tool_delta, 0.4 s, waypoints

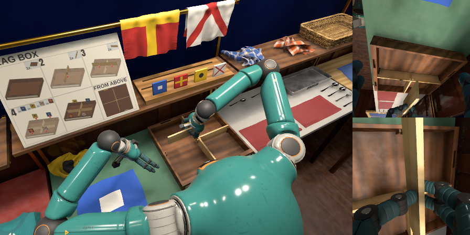R 77 799 692, -19 92 33, -43 -38 82, 1, tips 0 0 139, 12 19 145, -12 19 145. L -122 771 533, 36 86 36, -65 -5 76, 126, tips 0 75 145, 12 -74 147, -12 -74 147. Base. Camera 1795, 1 71 70, 100 -2 0

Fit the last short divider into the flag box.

R501494606500500500499t500512493i500484494m500483493 L500500500i500500500m500500500 B500500500
